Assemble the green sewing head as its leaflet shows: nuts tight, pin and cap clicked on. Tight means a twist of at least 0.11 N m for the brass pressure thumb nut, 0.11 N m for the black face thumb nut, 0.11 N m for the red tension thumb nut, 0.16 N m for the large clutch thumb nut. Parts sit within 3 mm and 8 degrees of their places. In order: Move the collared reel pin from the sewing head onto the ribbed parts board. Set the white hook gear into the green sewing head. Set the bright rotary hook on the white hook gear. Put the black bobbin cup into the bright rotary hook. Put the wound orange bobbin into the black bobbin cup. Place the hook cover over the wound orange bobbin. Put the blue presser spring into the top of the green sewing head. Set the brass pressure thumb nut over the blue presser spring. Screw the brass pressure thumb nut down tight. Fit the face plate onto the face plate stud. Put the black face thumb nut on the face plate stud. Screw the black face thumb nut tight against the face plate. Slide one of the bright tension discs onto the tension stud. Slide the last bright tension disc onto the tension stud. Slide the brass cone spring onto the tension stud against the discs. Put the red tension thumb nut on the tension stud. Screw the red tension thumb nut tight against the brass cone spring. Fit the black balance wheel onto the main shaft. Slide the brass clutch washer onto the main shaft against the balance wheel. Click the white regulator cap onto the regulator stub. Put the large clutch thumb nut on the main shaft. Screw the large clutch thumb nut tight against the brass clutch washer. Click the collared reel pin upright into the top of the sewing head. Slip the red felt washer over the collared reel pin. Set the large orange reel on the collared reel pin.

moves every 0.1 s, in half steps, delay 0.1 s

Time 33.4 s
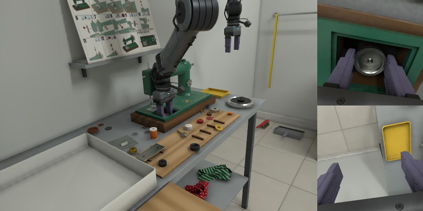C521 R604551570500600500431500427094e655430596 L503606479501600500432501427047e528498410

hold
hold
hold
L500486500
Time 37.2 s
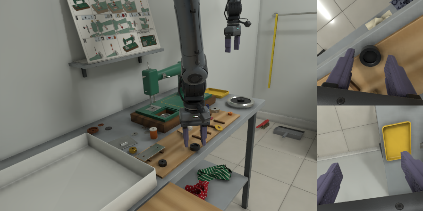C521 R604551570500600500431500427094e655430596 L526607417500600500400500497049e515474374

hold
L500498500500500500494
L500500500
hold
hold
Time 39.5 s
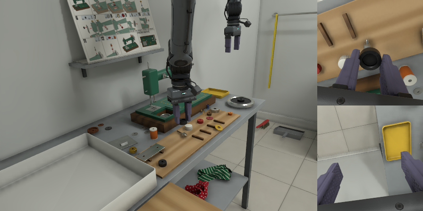C521 R604551570500600500431500427094e655430596 L516591444500600500407500463034e519476376

L463482599500464500500
L463484601500464500500
L463486599500464500500
L466490592500466500500
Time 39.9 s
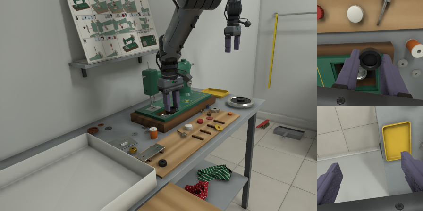C521 R604551570500600500431500427094e655430596 L509588463500600500419500442034e526485386

L471494580500468500500
L480510553500480500500
L489524527500492502500
L495520511
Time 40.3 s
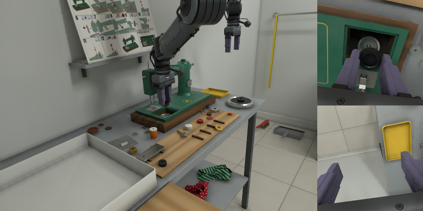C521 R604551570500600500431500427094e655430596 L503589478501600500432500427034e530494401

L498506502502500500500
L500500500
hold
L500504500
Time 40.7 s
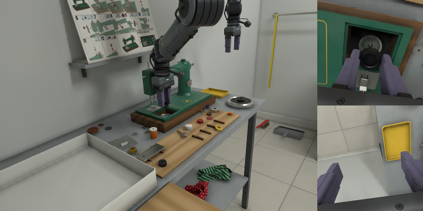C521 R604551570500600500431500427094e655430596 L503590479500600500432501427034e529495402

L500524500
L500546500498500500500
L500548500
L500540500
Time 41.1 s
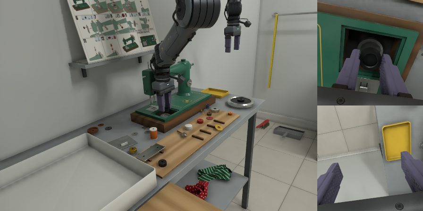C521 R604551570500600500431500427094e655430596 L503598479500600500432500427034e527497406

L500530498
L500520500
L500510500
hold
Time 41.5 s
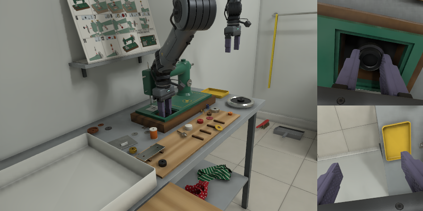C521 R604551570500600500431500427094e655430596 L503603479500600499432500427034e526497408

hold
hold
L500502500500500500510
hold
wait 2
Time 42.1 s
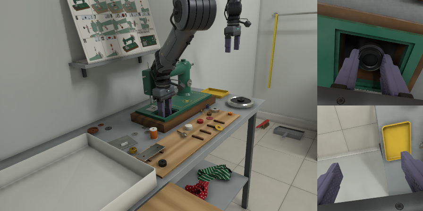C521 R604551570500600500431500427094e655430596 L503603479500600500432500427044e526498408

hold
hold
L502482500
L502454500
L524446497500508500494
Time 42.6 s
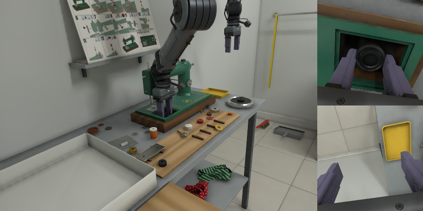C521 R604551570500600500431500427094e655430596 L503600479500600500432500427044e527497406

L558456494500520500500
L588472496500526500500
L600486499500526500494
L605496504500524500500e458502499
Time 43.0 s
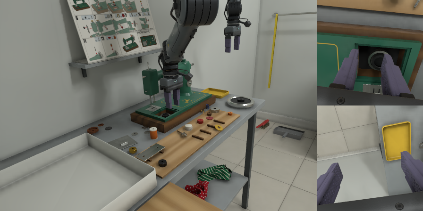C521 R604551570500600500431500427094e655430596 L517592478500600500422500438034e523494399

L607502506500520500500
L605504506500518500500
L607504506500520500500
L609504506500520498500
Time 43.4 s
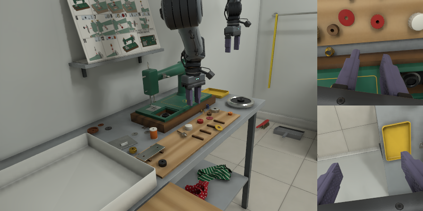C521 R604551570500600500431500427094e655430596 L541592480500600500413500451034e516497405

L610504508500518498500
L610504508500518500500
L606504508500520500500
L589514506500516500500
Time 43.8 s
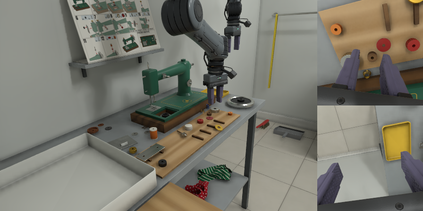C521 R604551570500600500431500427094e655430596 L565593481500600500407499464034e521501416

L561534505500510498500
L532534502
L512516499500502500500
hold
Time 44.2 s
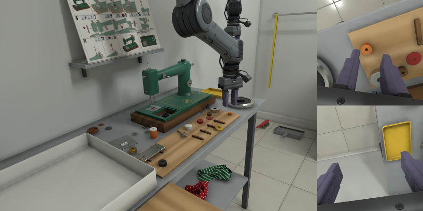C521 R604551570500600500431500427094e655430596 L577599482500600500404500471034e527502422

hold
L500522504500500498500
L503544508
L505542506
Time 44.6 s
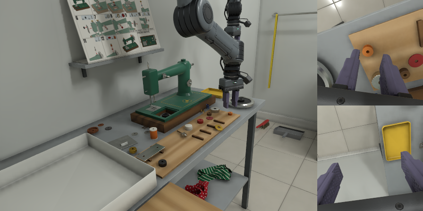C521 R604551570500600500431500427094e655430596 L577601482500600500404500471034e528502422

L502532502
L500518498
hold
L500500500
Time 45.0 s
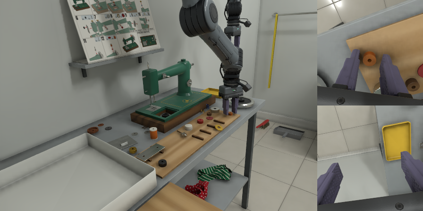C521 R604551570500600500431500427094e655430596 L577608483500600500404500471034e532502425

L498500500500500500493
hold
L500500500
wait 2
L500500500500500500493
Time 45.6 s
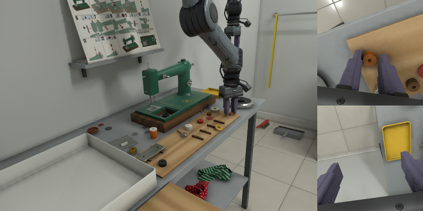C521 R604551570500600500431500427094e655430596 L577608483500600500404500471027e532502425

hold
L500500500500500500493
hold
hold
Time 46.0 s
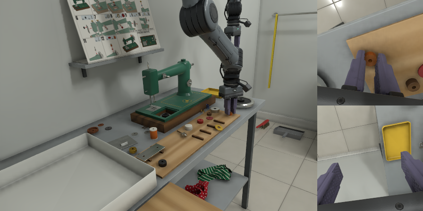C521 R604551570500600500431500427094e655430596 L577608483500600500404500471018e532502425

L500496500
L498472500500500500493
L494448497500498500504
L477440491500494500500
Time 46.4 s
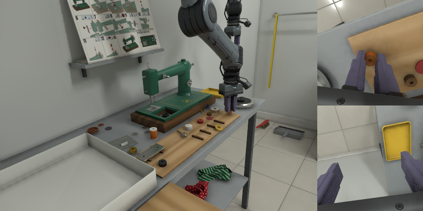C521 R604551570500600500431500427094e655430596 L577602483501600500404501470018e529502422

L456440483500490500500
L431442475500486500500e438488447
L416446469500482500500
L406450472500480500500
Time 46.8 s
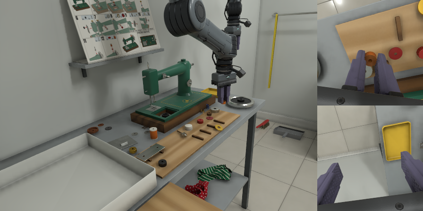C521 R604551570500600500431500427094e655430596 L563589478501600500408501461018e517499410

L405458476500478500500
L398470487500478502500
L393482496500478502500
L392494504500478500500
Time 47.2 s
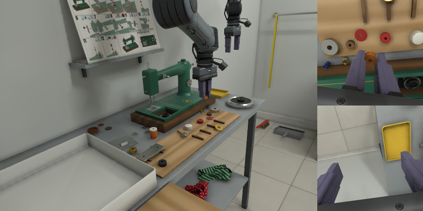C521 R604551570500600500431500427094e655430596 L540582475501600500416501446018e514492396

L392502510500478500500
L391508514500480502500
L391510516500480502500
L399510513500480502500
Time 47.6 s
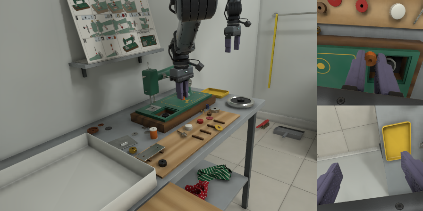C521 R604551570500600500431500427094e655430596 L517583477501600501425501433018e528491395

L415514510500482500500
L438524507500488500500
L466532506
L486522502
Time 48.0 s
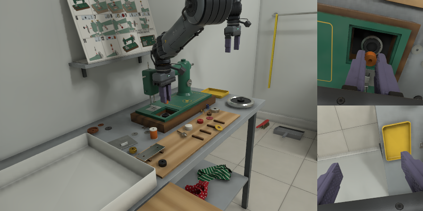C521 R604551570500600500431500427094e655430596 L504587479501600500432501427018e533494401

hold
hold
hold
L500518502507500509500
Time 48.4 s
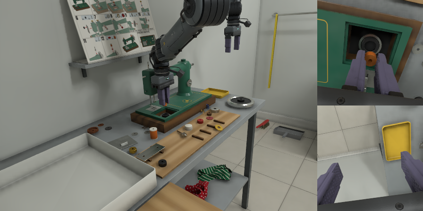C521 R604551570500600500431500427094e655430596 L503589479501600501432501427018e532495403

L500538502516498520500
L498546498521498524500
L500542500518500520500
L500528502511500513500
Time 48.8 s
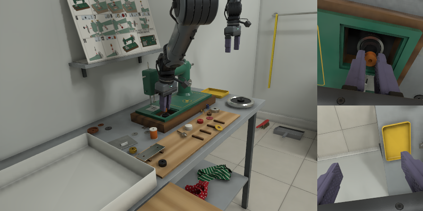C521 R604551570500600500431500427094e655430596 L503598479486598513432500426018e524494399

L500514500
L502506496
L504502496
L504502496
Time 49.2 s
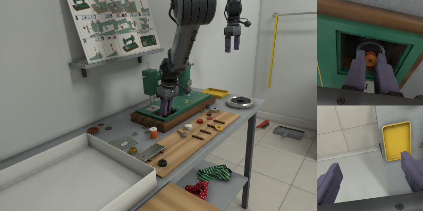C521 R604551570500600500431500427094e655430596 L503600479483597515432500426018e524494399

L504502498
L502502500493500493500
L500502502484500484500
L494504505479500478500
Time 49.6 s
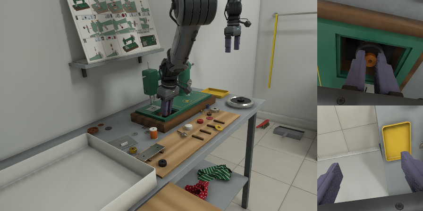C521 R604551570500600500431500427094e655430596 L503601478489599509432499426018e525495401

L496504504479500478500
L498502502486500485500e503512530
hold
hold
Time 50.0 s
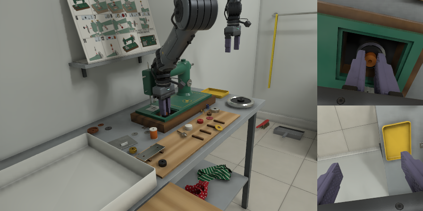C521 R604551570500600500431500427094e655430596 L503601479500600499432499426018e526497407

hold
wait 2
L500500500500502500511
hold
L500500500500500500500
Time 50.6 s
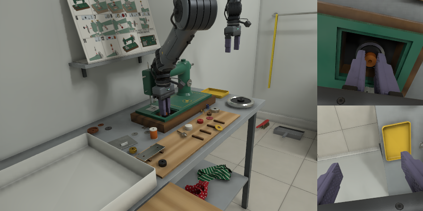C521 R604551570500600500431500427094e655430596 L503601479500600500432499427018e526497407

hold
hold
hold
L500484496
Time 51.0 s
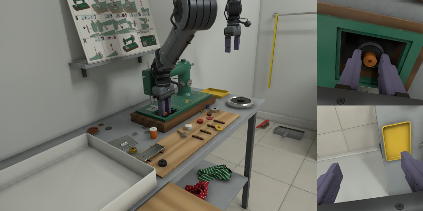C521 R604551570500600500431500427094e655430596 L503601479500600500432499427029e526497407

L497458492
L492450485500508500496
L489466473500524500500
L486478465500534500500
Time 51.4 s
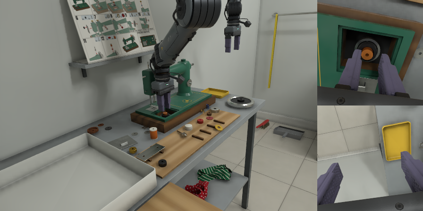C521 R604551570500600500431500427094e655430596 L502593477500600500428500430029e527494401

L483482460500538500500
L483482456500538500500
L483482456500538500500
L483482456500538500500
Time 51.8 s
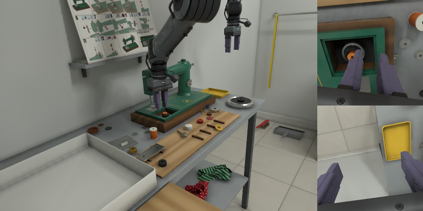C521 R604551570500600500431500427094e655430596 L498589467499600500411499454025e524490392

L481482456500536500500
L481484456500536500500
L477486460500538500500
L476490462500538498500
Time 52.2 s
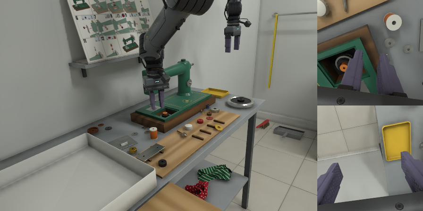C521 R604551570500600500431500427094e655430596 L494585457499600500402499481025e518484385

L474492465500536500500
L472496465500536500500
L470498467500538500500
L464500470500538500500
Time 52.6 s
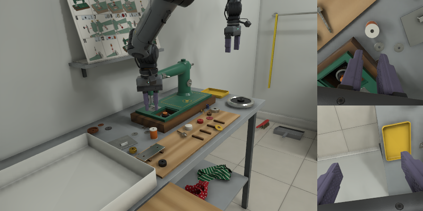C521 R604551570500600500431500427094e655430596 L488584449500600500401499510025e509479380

L465502472500538500500
L461506474500536500500
L459510474498536500500
L457510477498538500500
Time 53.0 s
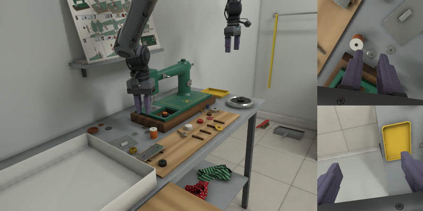C521 R604551570500600500431500427094e655430596 L480584443500600500408499538025e499475378

L457512477500538500500
L455514479500536500500
L455514479500536500500
L460510484500534500500
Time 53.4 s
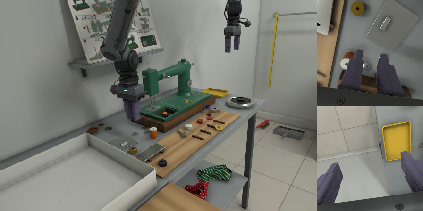C521 R604551570500600500431500427094e655430596 L470587438500600500423500563025e491472380

L473508489500526500500
L483508492500520500500
L487506491500520500500
L485516492500516500500
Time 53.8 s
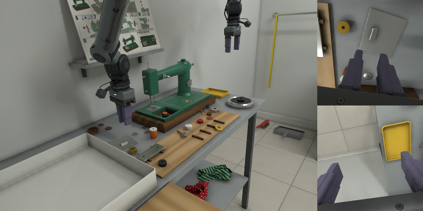C521 R604551570500600500431500427094e655430596 L464589436500600500437500577025e487471381

L481536492500508500500
L485538496500504500500
hold
L498502498
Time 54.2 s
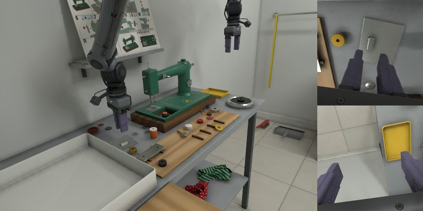C521 R604551570500600500431500427094e655430596 L461596434500600500442500581025e486474384

hold
L500500500
L500514500
L500540498
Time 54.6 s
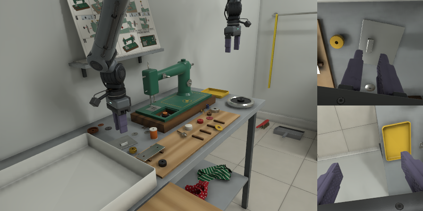C521 R604551570500600500431500427094e655430596 L461596434500600500442500581025e486475384

L500554500
L502550500
L498540500
L498534500
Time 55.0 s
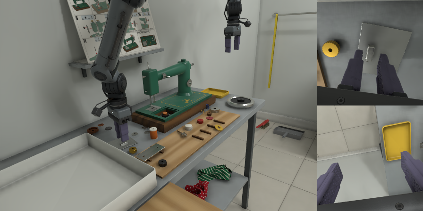C521 R604551570500600500431500427094e655430596 L461607434500600500442500581025e488481391

L500524500
hold
hold
L500500500500500500475
